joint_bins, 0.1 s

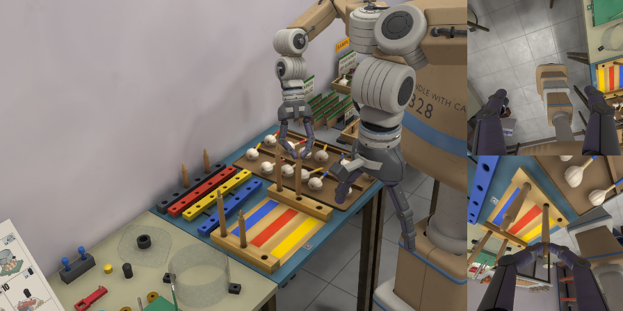R joints 89 126 -116 131 -53 7 -60, 129 -421 183, 24 40 -88, -86 51 -1, 3, tips 0 -9 146, 0 11 146. L joints 133 0 -117 80 -72 47 -103, 399 92 429, 0 0 -100, 0 -100 0, 126, tips 0 75 146, 0 -74 147. Torso joints 633. Base. Camera 917 538 994, -43 -72 -54, -82 56 -8

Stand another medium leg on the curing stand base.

128 127 128 127 128 129 128 0 128 128 128 128 128 128 128 128 128 128 128 128 128 255 128 128 128 128 128 128 128 128 128 128
